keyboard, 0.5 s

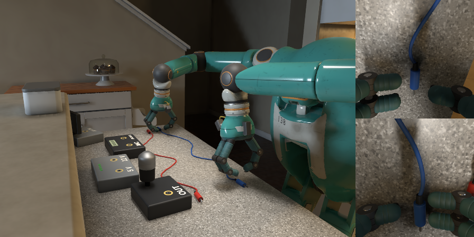R -69 338 1146, -5 99 14, -90 1 -44, 26, tips 0 -22 130, 12 21 131, -12 21 131. L 154 310 672, 7 99 -14, 90 -1 44, 26, tips 0 22 129, 12 -21 130, -12 -21 130. Base. Camera 1250, 0 24 97, 100 0 0

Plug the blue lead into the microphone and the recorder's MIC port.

L> f12
